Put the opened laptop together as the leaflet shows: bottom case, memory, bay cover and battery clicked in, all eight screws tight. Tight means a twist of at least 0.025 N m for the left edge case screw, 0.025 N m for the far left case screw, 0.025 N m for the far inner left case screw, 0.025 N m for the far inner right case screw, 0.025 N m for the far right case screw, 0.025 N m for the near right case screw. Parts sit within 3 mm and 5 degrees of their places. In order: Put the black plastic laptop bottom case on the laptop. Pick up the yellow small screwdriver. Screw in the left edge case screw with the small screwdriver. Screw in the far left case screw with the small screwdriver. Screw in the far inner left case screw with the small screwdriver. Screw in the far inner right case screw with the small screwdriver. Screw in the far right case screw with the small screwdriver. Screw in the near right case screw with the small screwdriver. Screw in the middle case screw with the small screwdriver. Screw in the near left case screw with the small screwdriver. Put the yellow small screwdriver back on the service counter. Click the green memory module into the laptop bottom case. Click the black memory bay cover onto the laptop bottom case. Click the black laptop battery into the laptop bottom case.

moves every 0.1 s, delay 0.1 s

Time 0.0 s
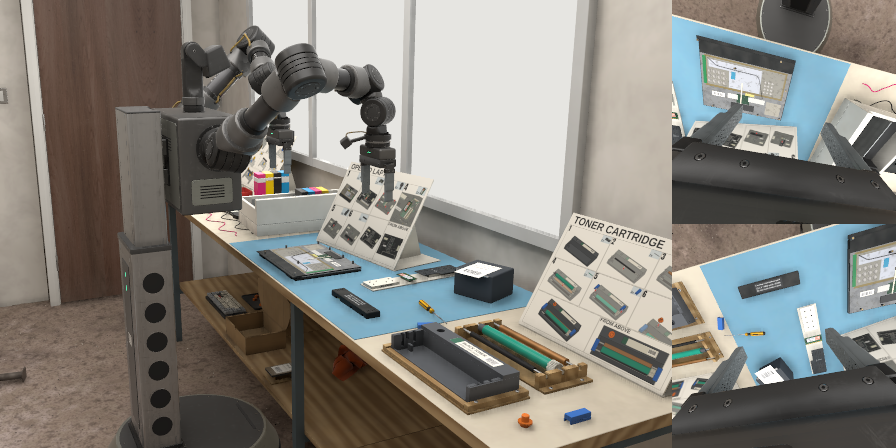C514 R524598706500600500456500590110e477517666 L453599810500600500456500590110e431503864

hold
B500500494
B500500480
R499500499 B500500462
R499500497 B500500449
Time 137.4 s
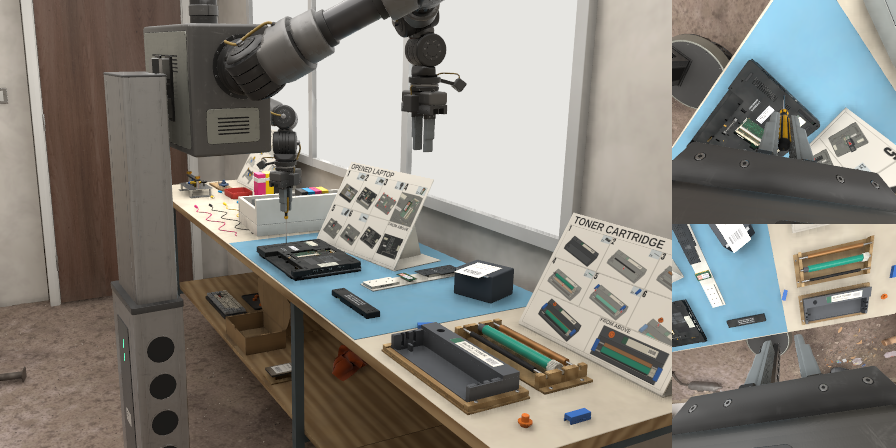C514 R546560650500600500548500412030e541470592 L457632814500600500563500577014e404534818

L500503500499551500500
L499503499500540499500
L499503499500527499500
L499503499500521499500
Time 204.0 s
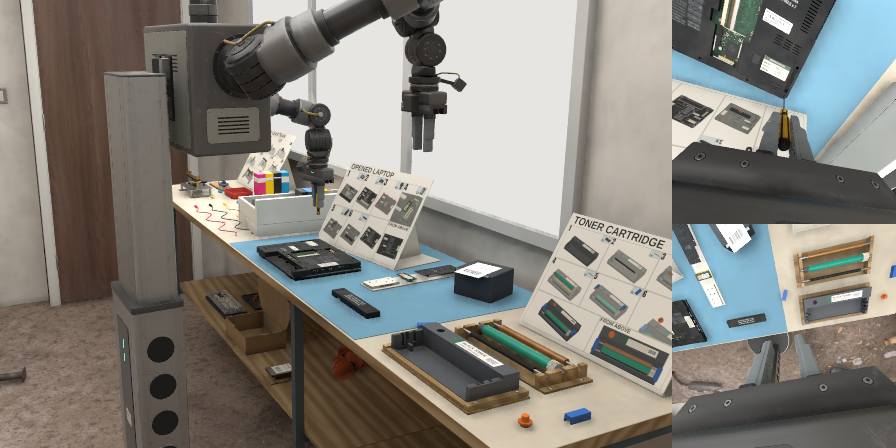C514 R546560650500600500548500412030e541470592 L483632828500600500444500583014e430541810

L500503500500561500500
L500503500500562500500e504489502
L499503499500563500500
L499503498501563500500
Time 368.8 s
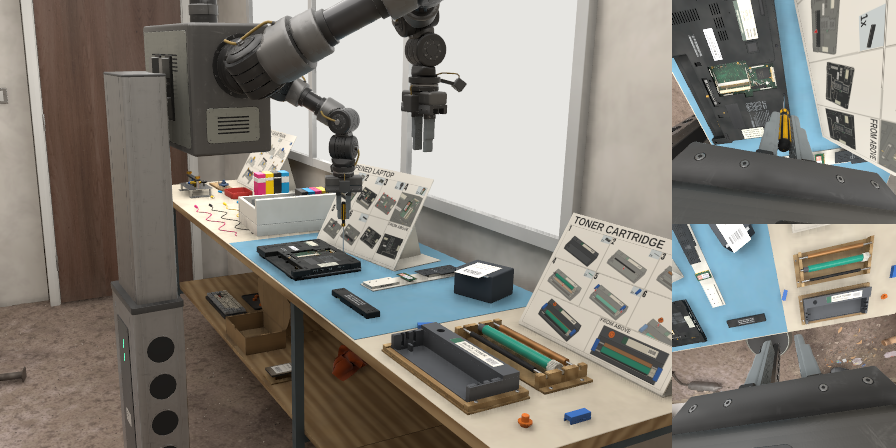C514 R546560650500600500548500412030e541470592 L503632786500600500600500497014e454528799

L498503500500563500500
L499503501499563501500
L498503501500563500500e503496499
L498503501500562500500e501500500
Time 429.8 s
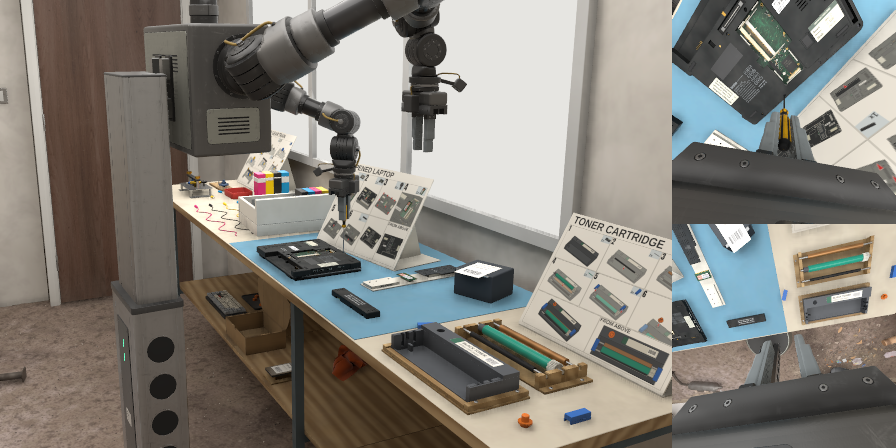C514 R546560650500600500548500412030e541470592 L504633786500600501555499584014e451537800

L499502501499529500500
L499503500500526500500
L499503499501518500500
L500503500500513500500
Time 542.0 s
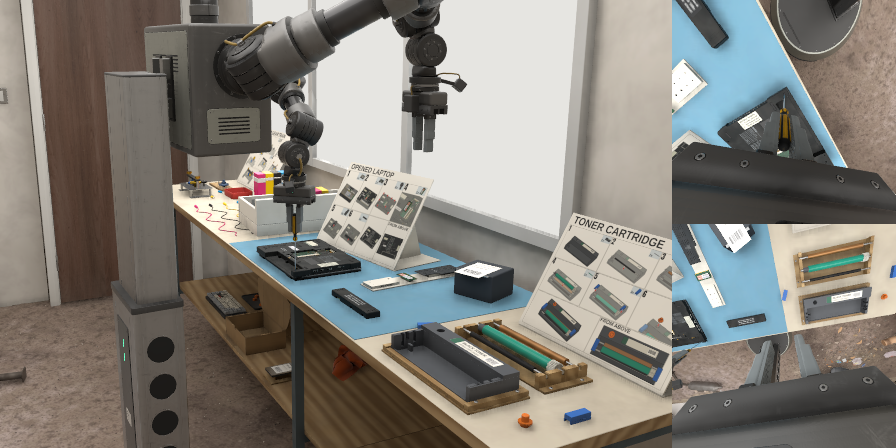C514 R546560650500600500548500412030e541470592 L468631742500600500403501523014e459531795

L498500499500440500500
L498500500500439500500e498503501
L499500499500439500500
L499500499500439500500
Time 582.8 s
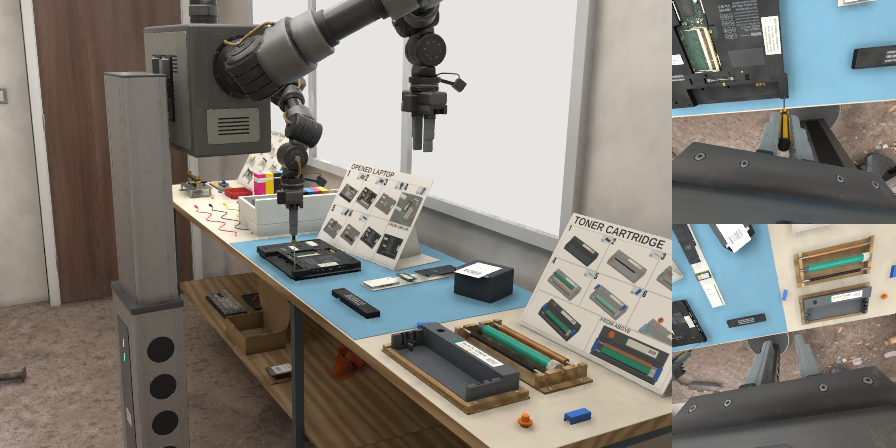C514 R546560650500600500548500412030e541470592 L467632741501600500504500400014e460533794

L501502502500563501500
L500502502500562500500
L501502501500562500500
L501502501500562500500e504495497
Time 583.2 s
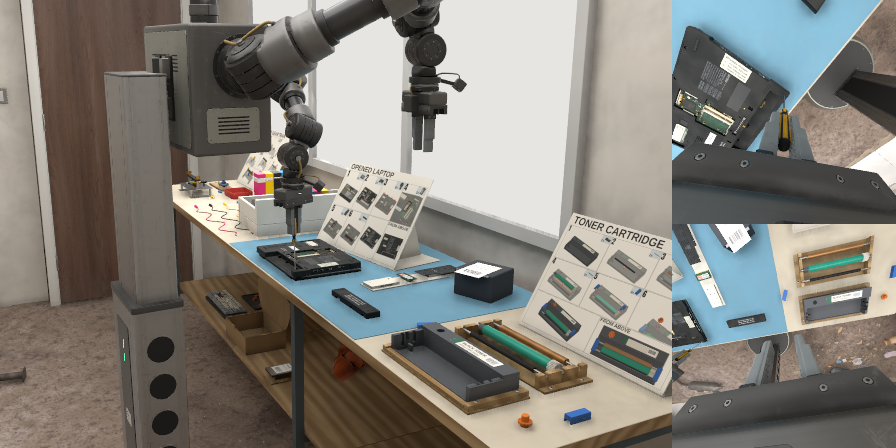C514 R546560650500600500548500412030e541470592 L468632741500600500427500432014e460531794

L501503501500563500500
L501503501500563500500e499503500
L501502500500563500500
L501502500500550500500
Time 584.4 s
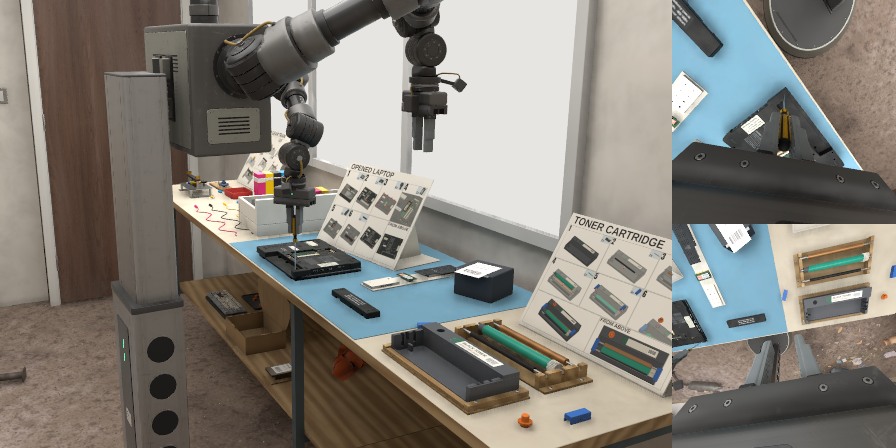C514 R546560650500600500548500412030e541470592 L468632742500600500408500539014e462529793

L498500500500443500500
L498500500500440500500
L499500499500439500500
L498500499500439500500
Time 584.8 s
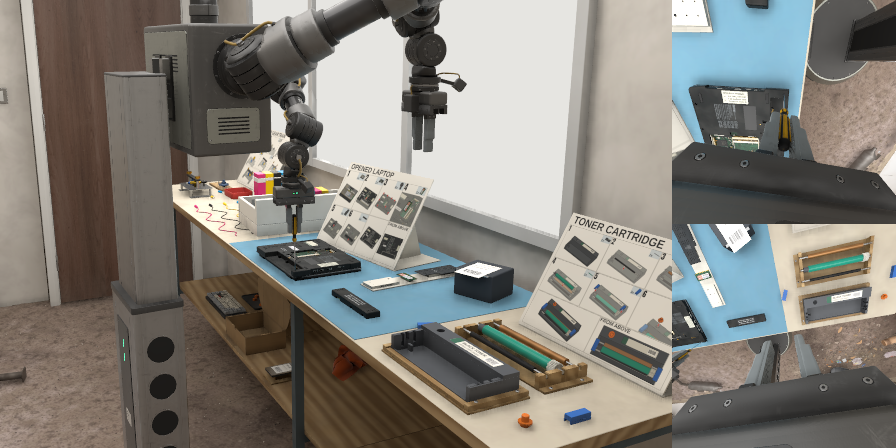C514 R546560650500600500548500412030e541470592 L468631742500600500407500462014e460531794

L499500499500439500500e498504501
L499500499500440500500
L499500498500439500500
L499500498500439500500
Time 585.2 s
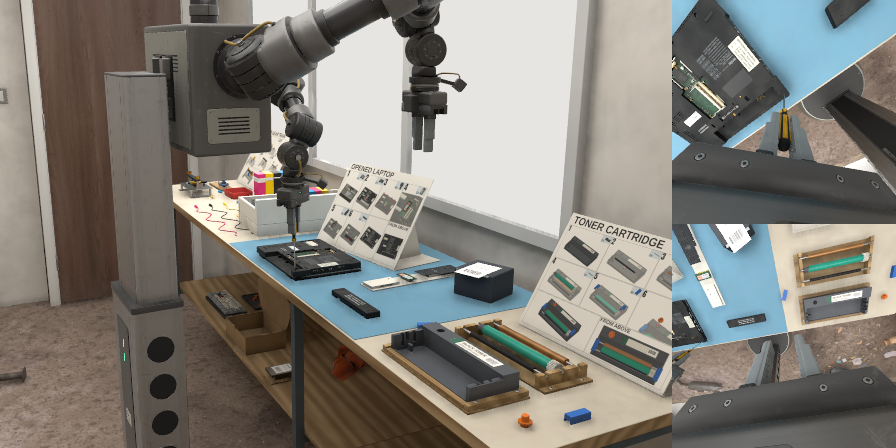C514 R546560650500600500548500412030e541470592 L468631741500600500468500405014e459533795

L500500499500439500500e500503498
L501500499500439500500
L501499498500439500500
L501500498500439500500
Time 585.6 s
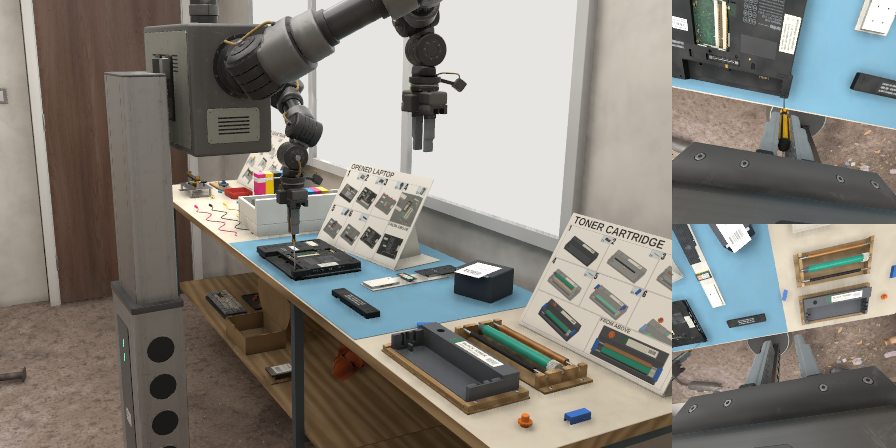C514 R546560650500600500548500412030e541470592 L468631741500600500551500414014e458535795

L501500499500439500500
L501500500500439500500e499503500
L501500500500439500500
L501500499500440500500
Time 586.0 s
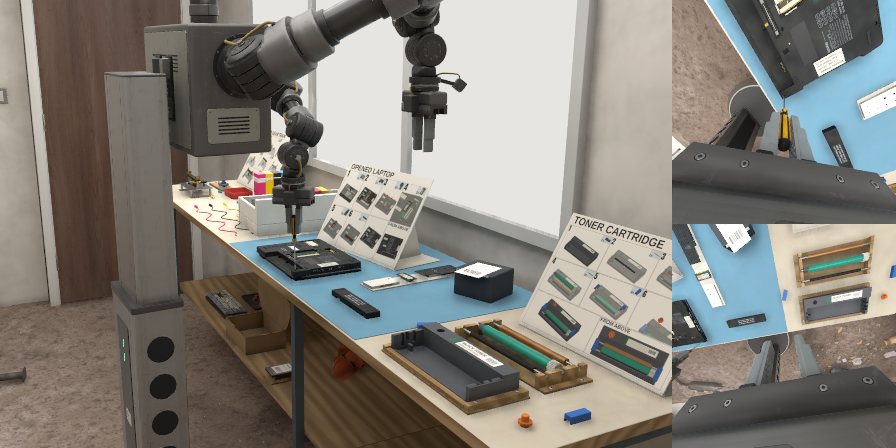C514 R546560650500600500548500412030e541470592 L468631740500600500598500482014e457538795

L502500500500438500500
L502501500500439500500e501499501
L501501502499439500500e503491500
L501500502499443500500
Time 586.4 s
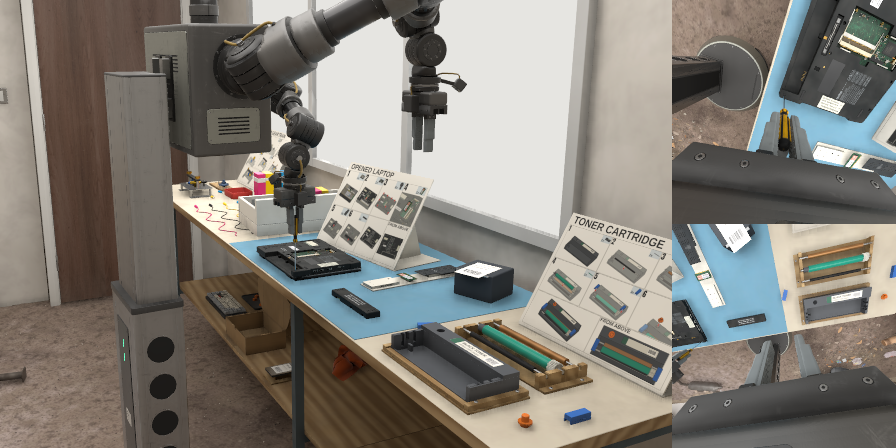C514 R546560650500600500548500412030e541470592 L469632740501600500578499563014e456539795

L500502500500463500500
L499504500500489500500
L499503500500521500500
L499502499500546500500e504496498
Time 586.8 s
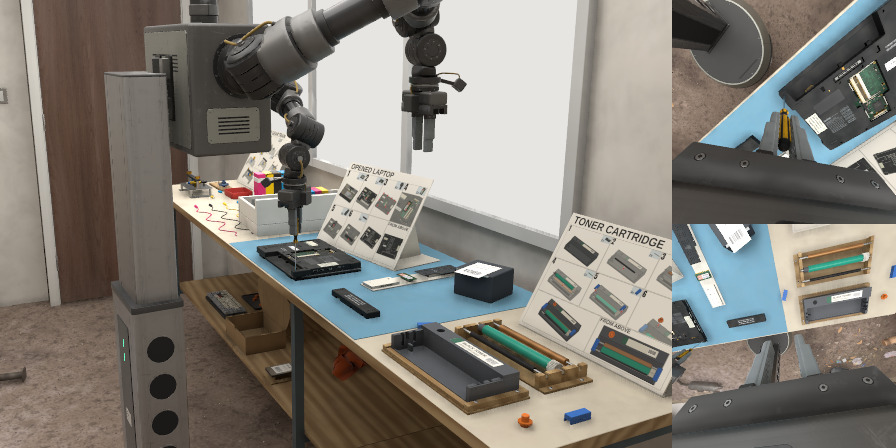C514 R546560650500600500548500412030e541470592 L469632741500600500548500588014e457538795

L499502499500559500500
L499502499500562500500
L498502500500562500500
L498502500500561500500
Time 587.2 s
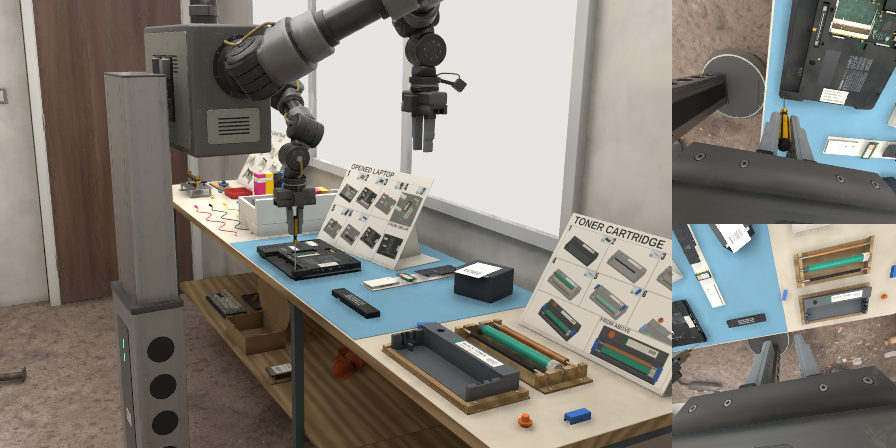C514 R546560650500600500548500412030e541470592 L469632740500600500596500527014e458536794

L498502500500562500500
L498502500500562500500
L498502501500563500500
L498502501500562500500
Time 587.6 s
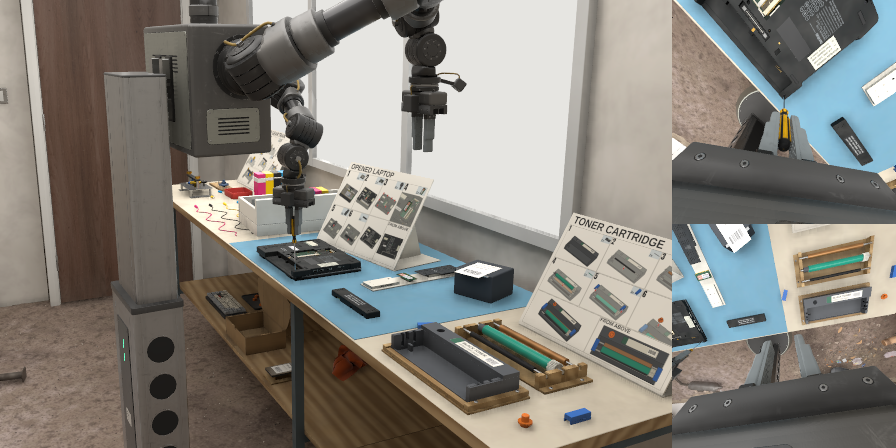C514 R546560650500600500548500412030e541470592 L468632740500600500584500446014e459535794

L499502501500562500500e502496499
L499503502500563500500
L499503502500563500500
L499502502500562500500e502495499
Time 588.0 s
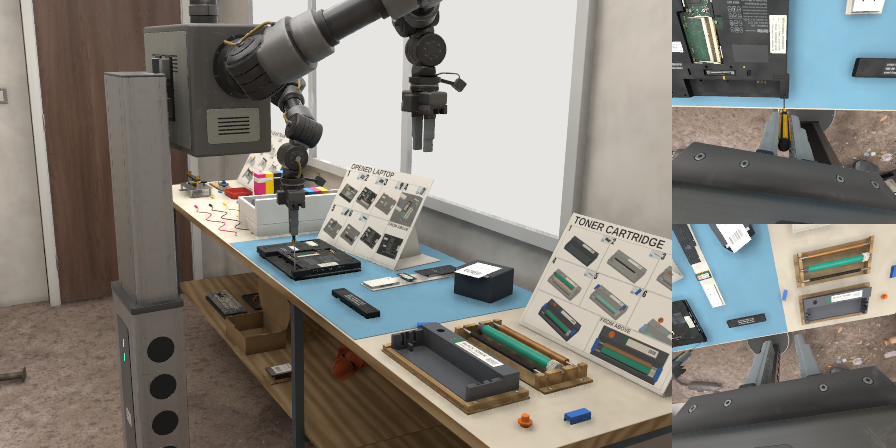C514 R546560650500600500548500412030e541470592 L468632741500600500514500401014e459534794

L500502502500562500500
L501502502500562501500
L500502502500562500500
L501502501500563500500e505494497
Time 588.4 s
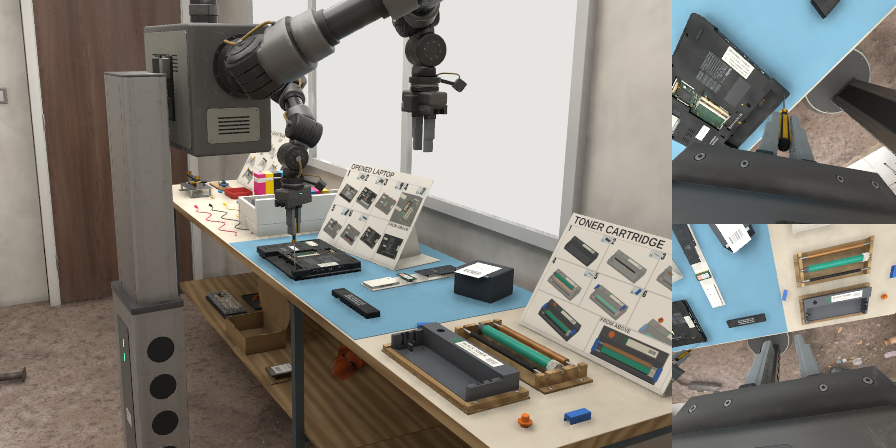C514 R546560650500600500548500412030e541470592 L468632741500600500434500425014e460531794

L501502500501563500500
L501502500501563500500
L501502501500563500500
L501502500500558500500
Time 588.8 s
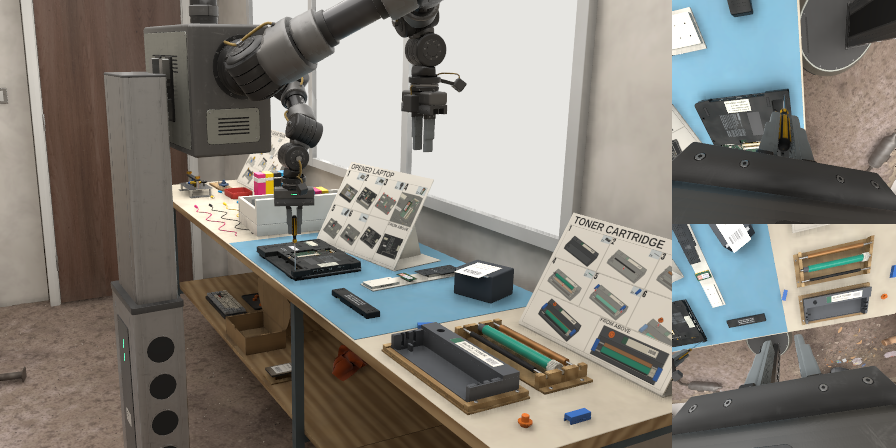C514 R546560650500600500548500412030e541470592 L468632742500600500400500500014e462529792

L500502500500539500500
hold
hold
hold
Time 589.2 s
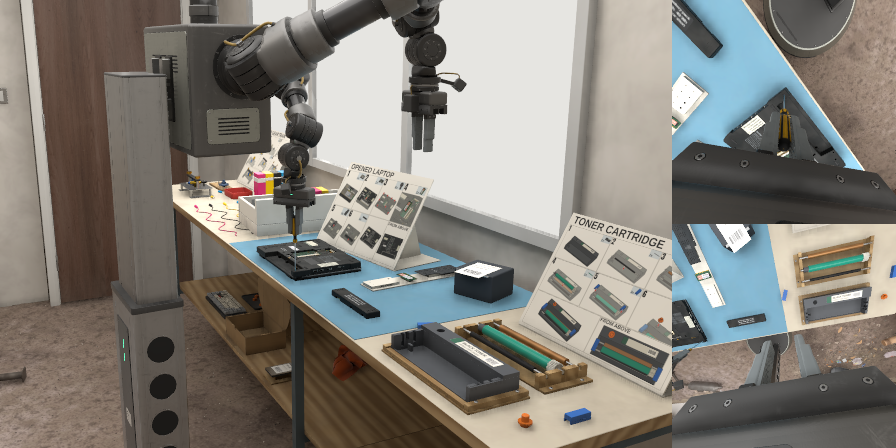C514 R546560650500600500548500412030e541470592 L468632742501600500410501543014e463528792

hold
L500500500
L501498500500497501500
L500497500500477501500
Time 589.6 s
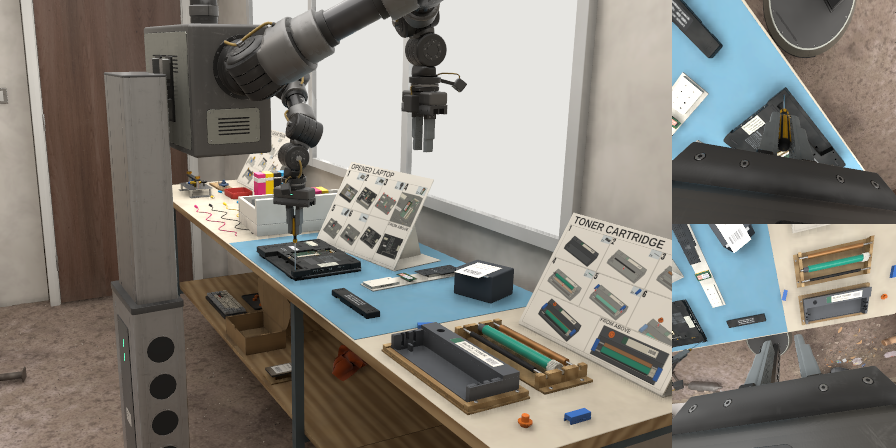C514 R546560650500600500548500412030e541470592 L468632742500600500410500543014e463528792

L499498500500455500500
L498499500500443500500
L498500500500440500500
L498500500500439500500
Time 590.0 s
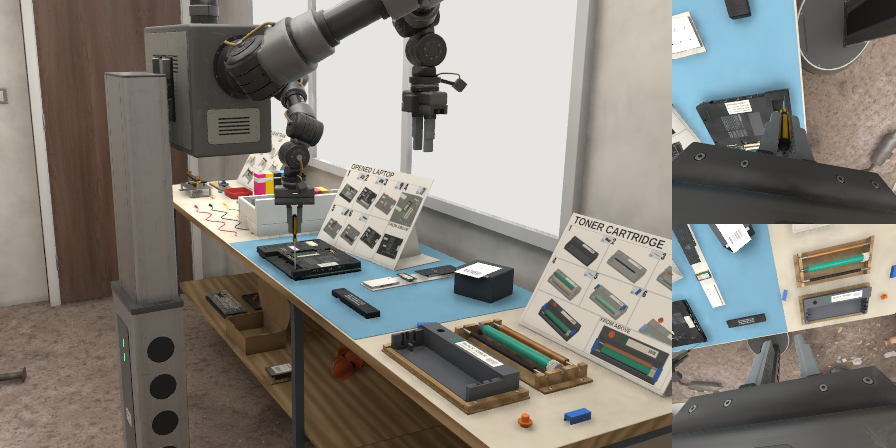C514 R546560650500600500548500412030e541470592 L468631741500600500402500482014e461529793

L497500500500439499500
L499500499500439500500e498503501
L499500498500439500500
L500500498500440500500
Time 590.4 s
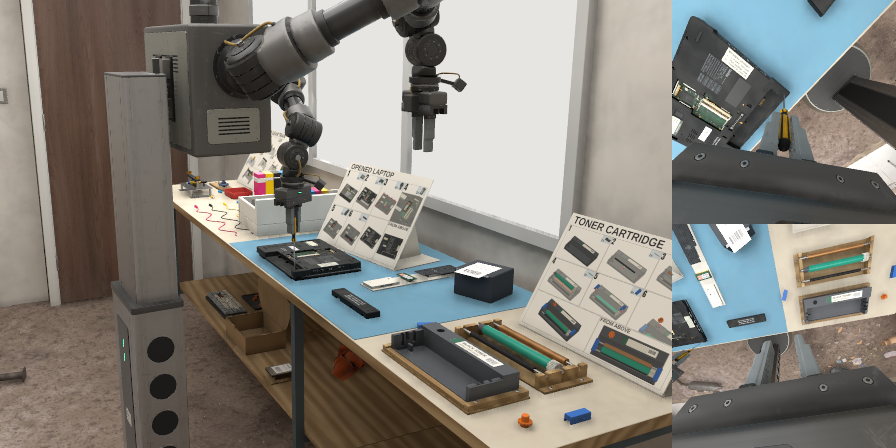C514 R546560650500600500548500412030e541470592 L468631741500600500449500414014e459532794

L499500498500439500500
L500500499500438500500
L500500498500439500500e500503500
L500500499500439500500
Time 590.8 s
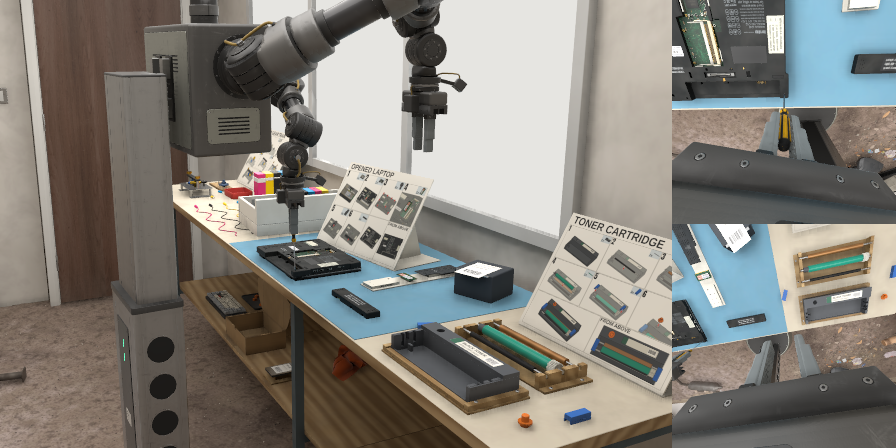C514 R546560650500600500548500412030e541470592 L467631741500600500532500405014e458534795

L501500499500439500500
L501500499500439500500
L502500499500439500500e500503499
L502500499500439501500
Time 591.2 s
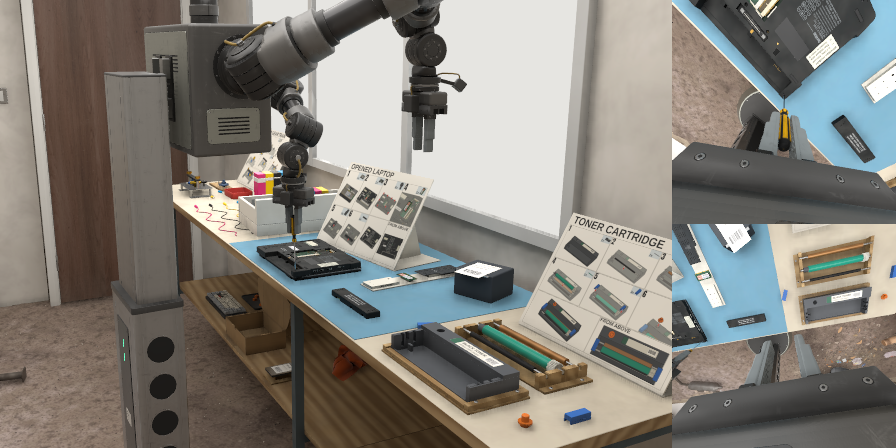C514 R546560650500600500548500412030e541470592 L468631740501600500592500462014e458536795

L503500499500439501500
L501500500500439500500
L501501502500438500500e496504502
L501501501500439500500
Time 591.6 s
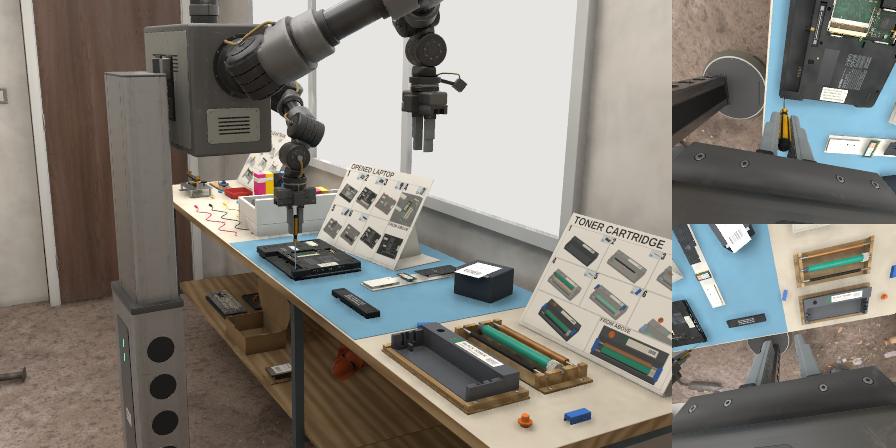C514 R546560650500600500548500412030e541470592 L469632740500600500590500545014e457538794

L501501501500443500500
L500502500500464500500
L500503500500488500500
L500502499500520500500
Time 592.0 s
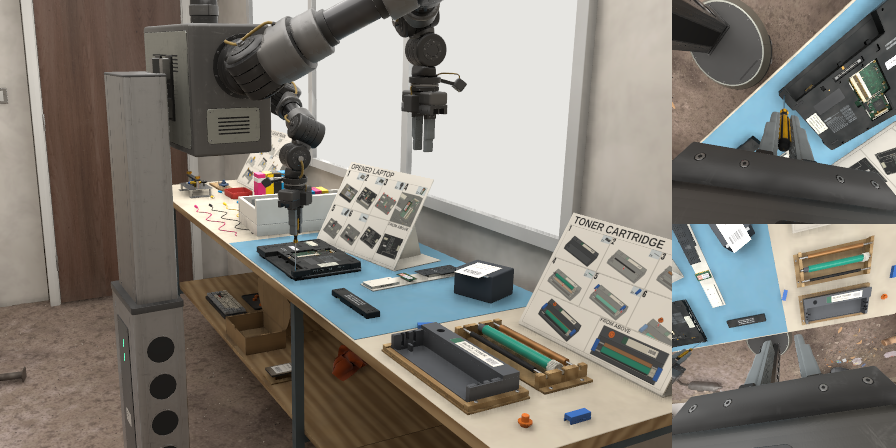C514 R546560650500600500548500412030e541470592 L469632741500600500545500589014e456540795

L500502499500546500500e503497499
L499502499500559500500
L499502500499562500500e502495500
L497502500499562499500
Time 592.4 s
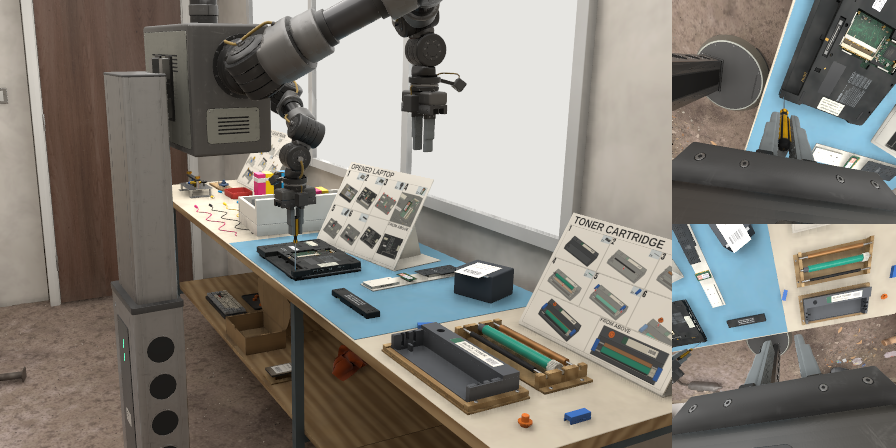C514 R546560650500600500548500412030e541470592 L469632740500600500588500548014e457539794

L497502499500562499500
L499502500500562500500e504496498
L499502500500563501500
L498502500500562500500
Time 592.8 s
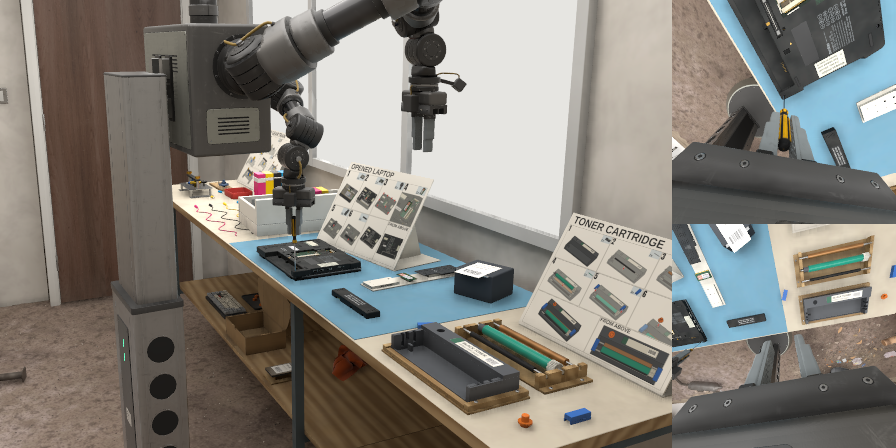C514 R546560650500600500548500412030e541470592 L468632740500600500594500465014e458537794

L497502501500562499500e502495499
L498502501500562500500
L499502501500562501500
L500502501500563501500
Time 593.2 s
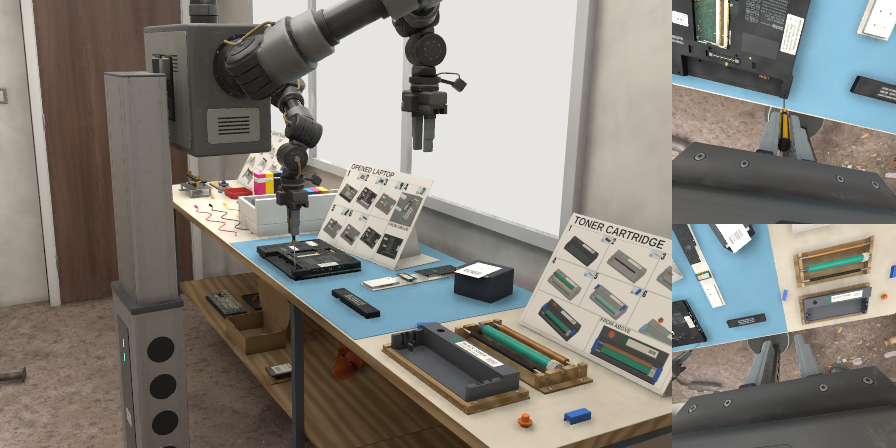C514 R546560650500600500548500412030e541470592 L468632741501600500535500406014e459534794

L500502501500562501500e502496500
L499502502500563500500
L500502503499563500500e501494499
L500502503499562500500
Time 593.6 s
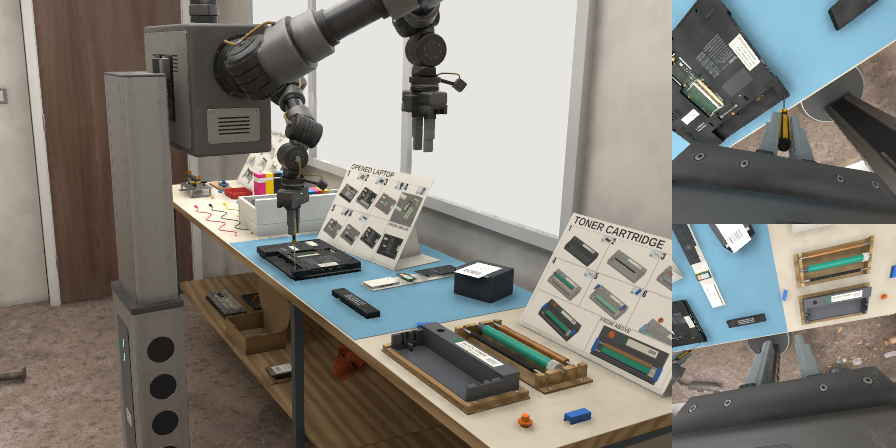C514 R546560650500600500548500412030e541470592 L468632741500600500451501413014e460533793

L500502502500562500500
L501502500501562500500
L501502500501562500500e507494495
L501502501500562500500e502498497
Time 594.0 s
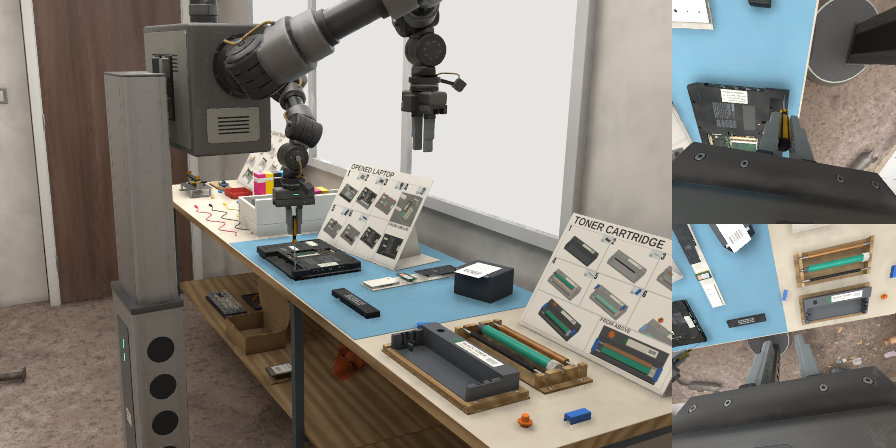C514 R546560650500600500548500412030e541470592 L468632742500600500402500479014e461530793

L501502501500559500500e497504502
L500502501500539500500
hold
hold
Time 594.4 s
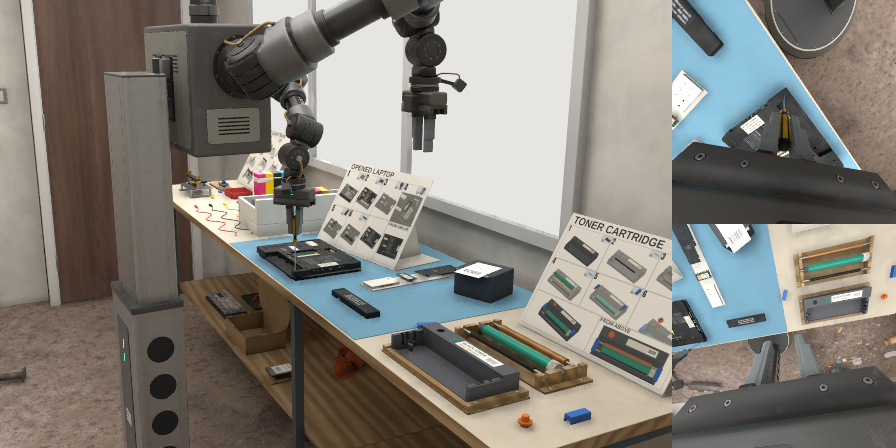C514 R546560650500600500548500412030e541470592 L468632742501600500409501542014e461530793

L500502500
hold
L500501500
L500499501
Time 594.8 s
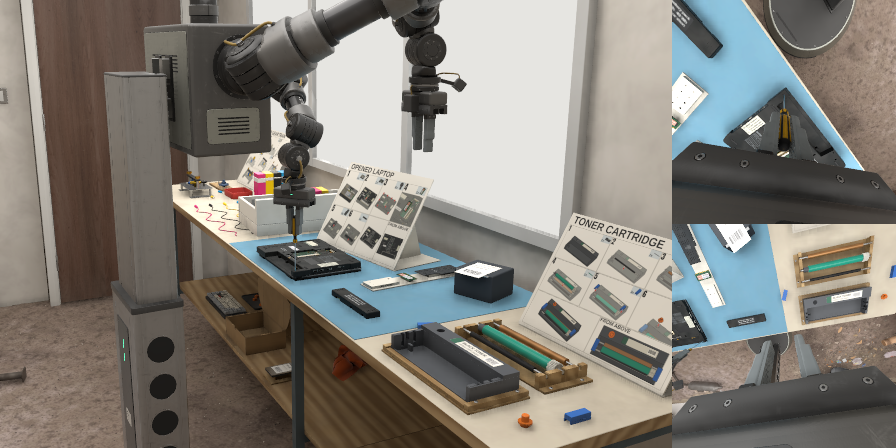C514 R546560650500600500548500412030e541470592 L468632742500600500410500543014e461530793

L499497501500488500500
L499497500500466500500
L498499499500448500500
L498500499500440500500
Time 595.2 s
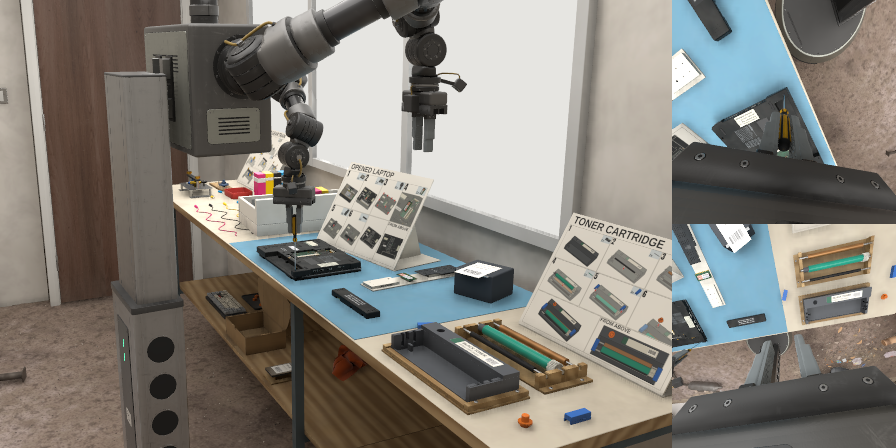C514 R546560650500600500548500412030e541470592 L468631742500600500401500515014e460530794

L498500499500438500500
L498500499500439500500
L499500499500439500500e498504501
L499500499500439500500
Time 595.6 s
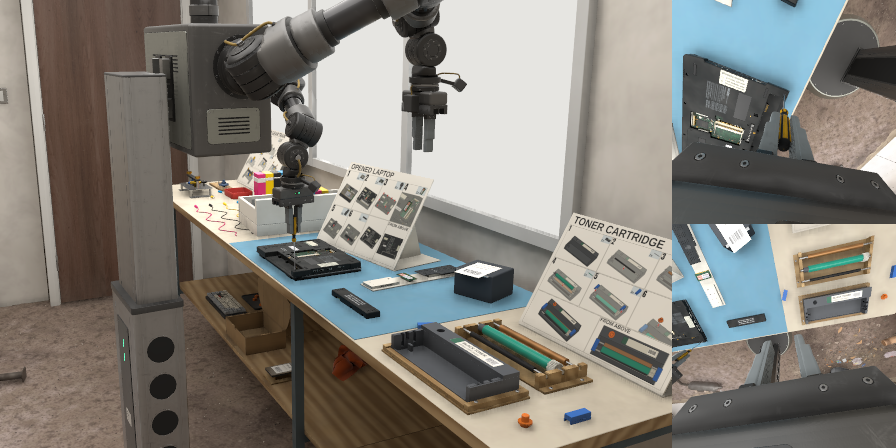C514 R546560650500600500548500412030e541470592 L468631741500600500424500435014e459533794

L500500499500439500500
L500500498500439500500e499504501
L500500498500439500500
L500500498500439500500
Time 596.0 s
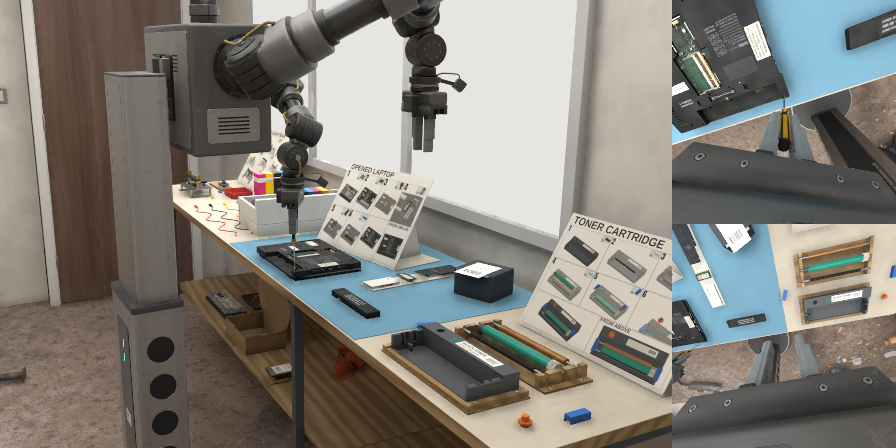C514 R546560650500600500548500412030e541470592 L467632741500600500500500400014e458535795

L501500499500439500500
L501500499500439500500e499503500
L501500499500438500500
L501500499500438500500
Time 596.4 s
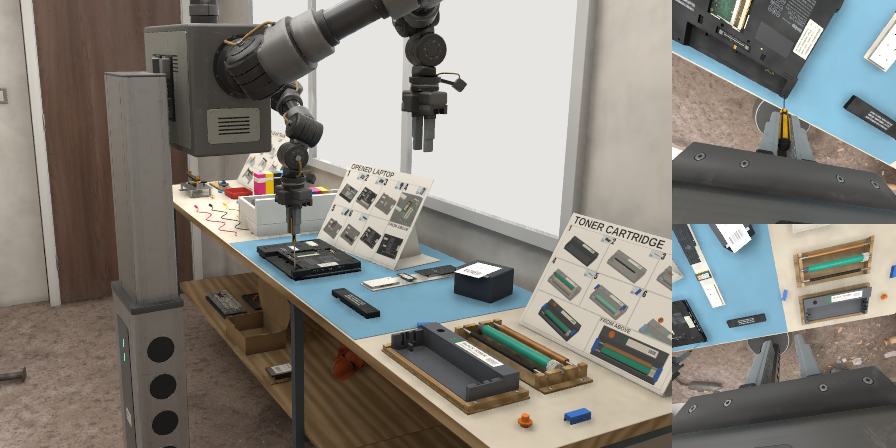C514 R546560650500600500548500412030e541470592 L468632740500600500575500434014e457537795

L501500499500439500500
L501500500500439500500e499503500
L501500500500439500500
L502500500500439500500e504494499
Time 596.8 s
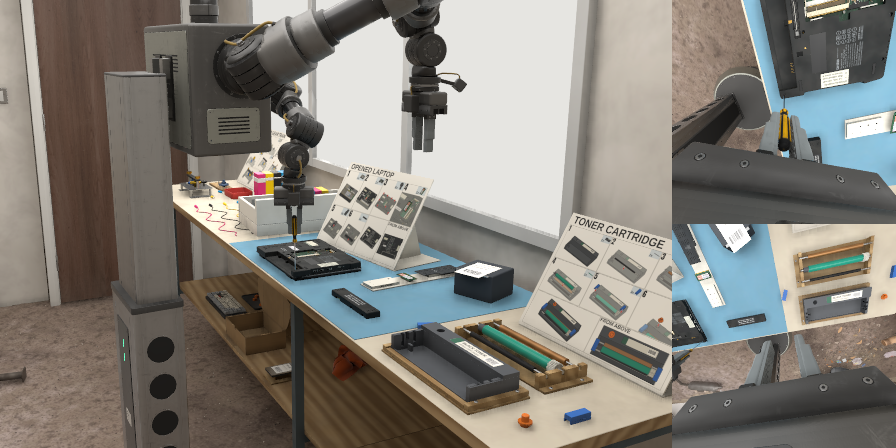C514 R546560650500600500548500412030e541470592 L468632740500600500599500514014e456539795

L501501501500439500500e504493499
L501500501500439500500
L500501501499452500500
L500503502499475500500
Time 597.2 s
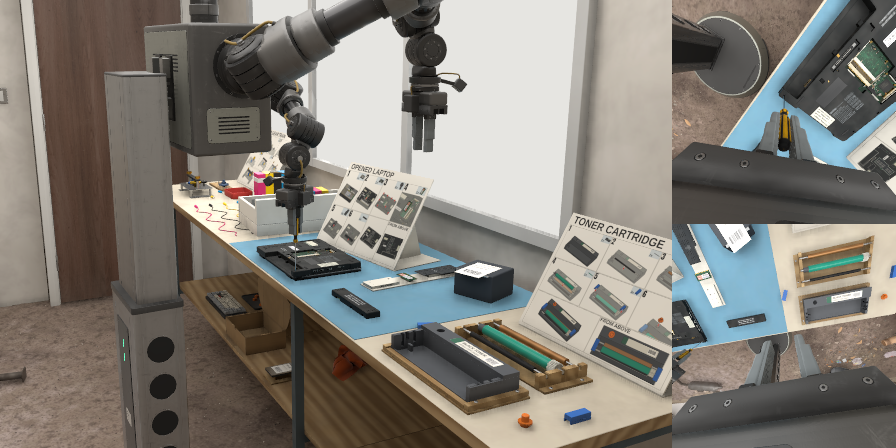C514 R546560650500600500548500412030e541470593 L469632740500600500555500583014e457538794

L500504500500506500500
L500502499500535500500e505496497
L499502499500553500500
L499502499500561500500
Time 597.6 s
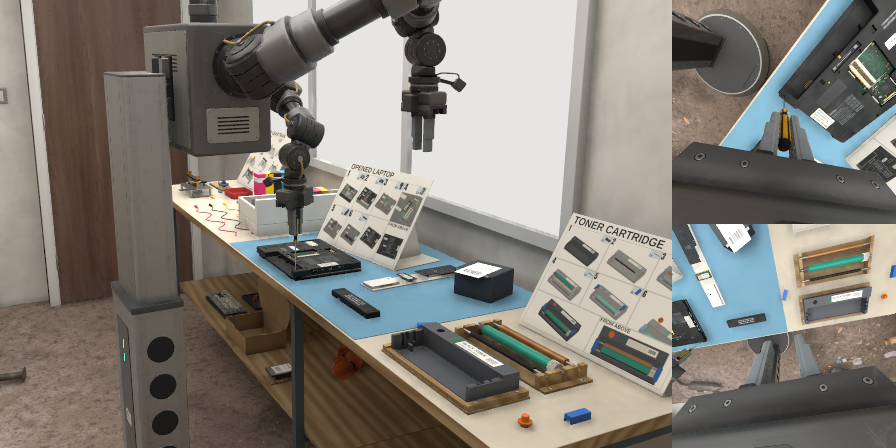C514 R546560650500600500548500412030e541470593 L469632740500600500569500573014e457538795

L499502499500563500500
L498502499500562500500
L498502500500562500500
L498502500500562500500
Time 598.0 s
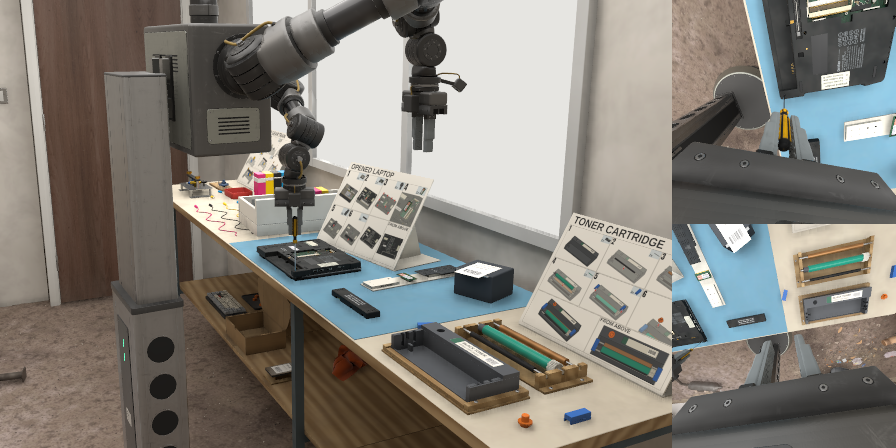C514 R546560650500600500548500412030e541470592 L468632740500600500600500496014e458537794

L498502500500563500500
L498502500500563500500
L498502501500562500500
L498502502499561500500e500495501
